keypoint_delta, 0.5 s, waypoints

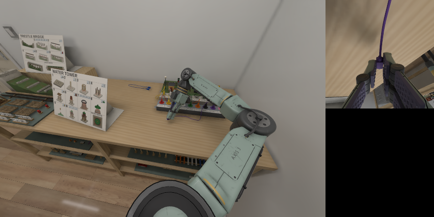R 44 469 444, -40 81 -43, 43 -25 -87, 11. Base. Camera 534, 0 68 73, 100 0 0

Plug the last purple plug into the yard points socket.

R507391533593535531592543555 B500500500
